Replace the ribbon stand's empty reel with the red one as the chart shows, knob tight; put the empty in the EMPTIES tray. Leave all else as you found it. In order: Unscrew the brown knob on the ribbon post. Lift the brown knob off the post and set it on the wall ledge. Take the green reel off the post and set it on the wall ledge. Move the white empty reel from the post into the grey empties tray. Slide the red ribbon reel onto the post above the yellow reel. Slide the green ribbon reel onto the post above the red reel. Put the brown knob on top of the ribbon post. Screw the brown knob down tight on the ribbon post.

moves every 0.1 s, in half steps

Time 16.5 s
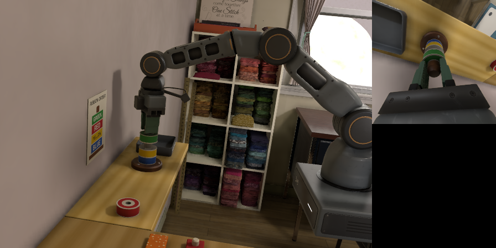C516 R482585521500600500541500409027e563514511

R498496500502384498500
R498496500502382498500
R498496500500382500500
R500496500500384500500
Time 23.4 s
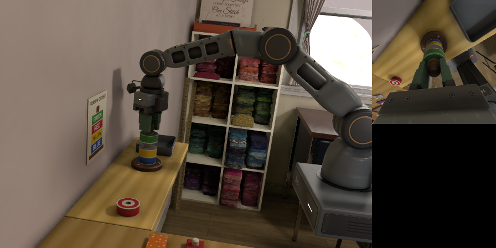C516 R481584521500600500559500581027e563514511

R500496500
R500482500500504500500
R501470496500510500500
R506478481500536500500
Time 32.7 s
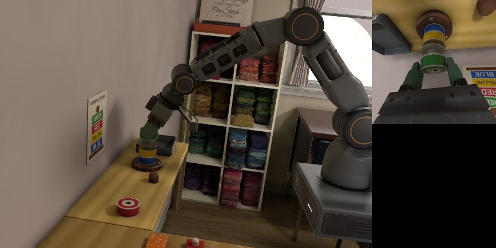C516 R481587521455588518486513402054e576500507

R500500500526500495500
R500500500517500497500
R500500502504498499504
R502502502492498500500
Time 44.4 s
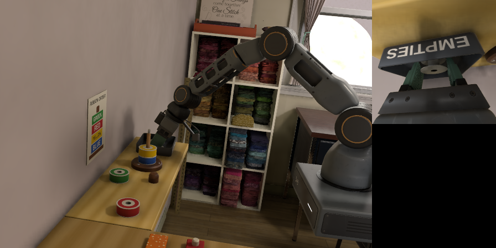C516 R485609560453588505491500400053e569513530

hold
hold
hold
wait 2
R500484500500502500510
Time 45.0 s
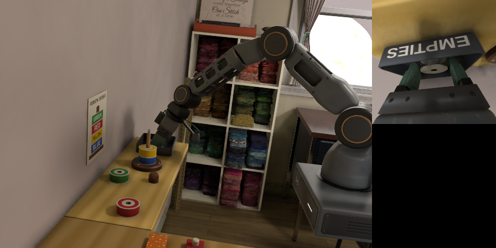C516 R485608560453588504491500400065e569513530

R500460500
R500426500
R500402498
R498398489500498500500
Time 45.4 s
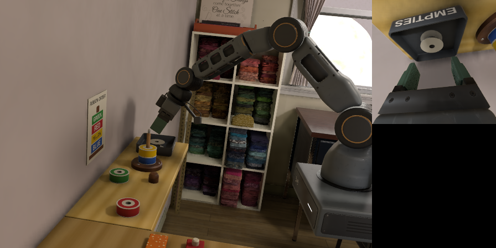C516 R485591560453588505490500400075e574507527

R498412473
R495446438500496500500
R492476402
R488492383500494500500
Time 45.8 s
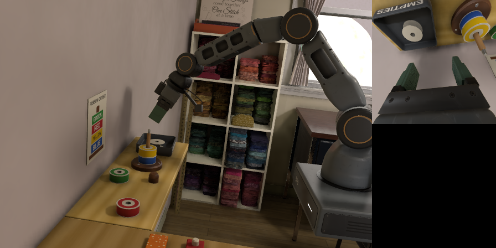C516 R484581544453588504493501400075e579500520

R488496375500492500500
R488498373498492500500
R489496369498494500500
R489496371500494500500
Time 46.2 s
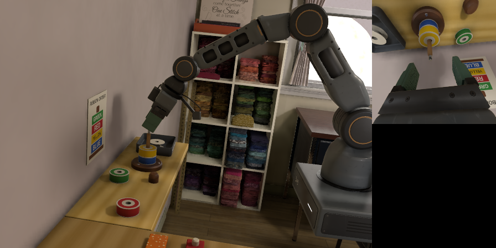C516 R481580519453588501498500400075e579498509

R489496371500492500500
R490496373498492500500
R491496371498494500500
R488496373500494500500
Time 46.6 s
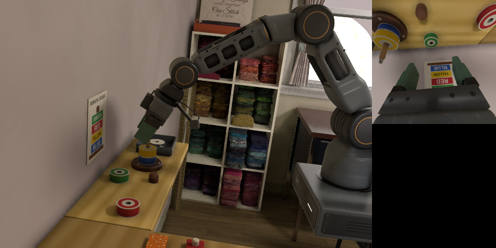C516 R479579491453588499503500400075e578498499

R489498371500492500500
R489496371
R490498375498494500500
R491506388500492500500
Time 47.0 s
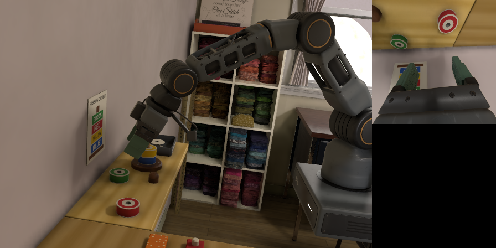C516 R477579459454589496508500400075e575503488

R493522410500494502500
R495552446
R499580477
R499586496
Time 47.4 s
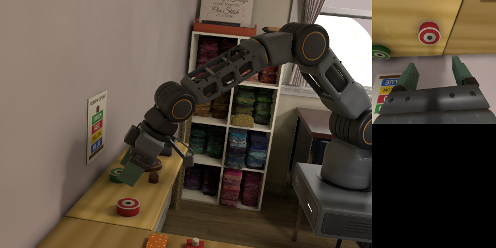C516 R476592449453588496510500400075e570510481

R500576500
R502548500
R502524500
R500508500
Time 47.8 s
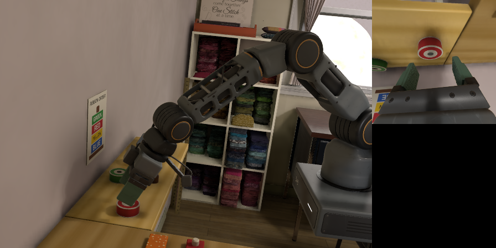C516 R476601449453588496510500400075e567514479

hold
hold
hold
R503508505500498500497
R507520508
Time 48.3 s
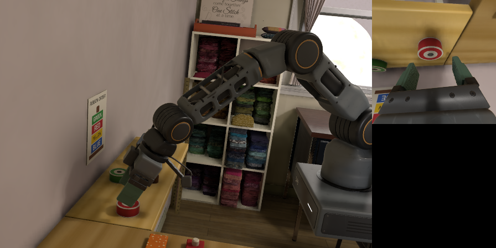C516 R476602449453588495510500401075e566515479

R505528505
R502530502
R502530500
R502524500500500500478
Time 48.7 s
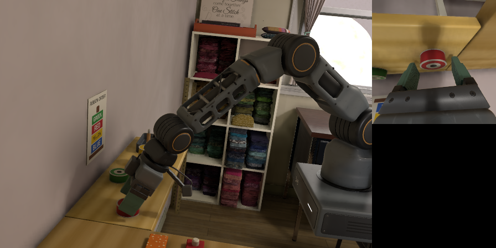C516 R477608450453588495511500401072e565517479

R500514500
hold
hold
hold
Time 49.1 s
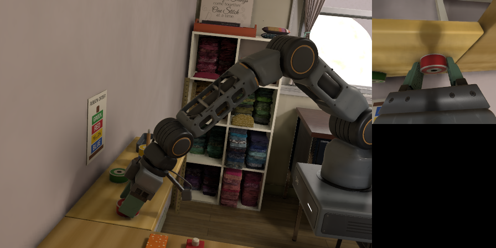C516 R477610450453588495511500401054e564518479

R500486500
R501466504
R502444521500502498500
R501432541500504498500
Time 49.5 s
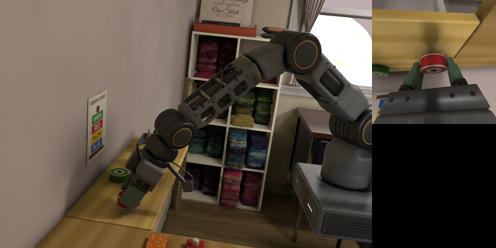C516 R477603452453588496510500401054e567514480

R504440568498508500500
R504456585500510500500
R504466595500510500500
R504468597500510500500
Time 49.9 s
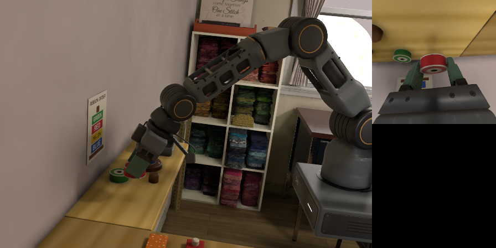C516 R478593466453588498505500400054e571506489

R506466595500508500500
R506466595500510498500
R504468595502510498500
R504468595502510500500
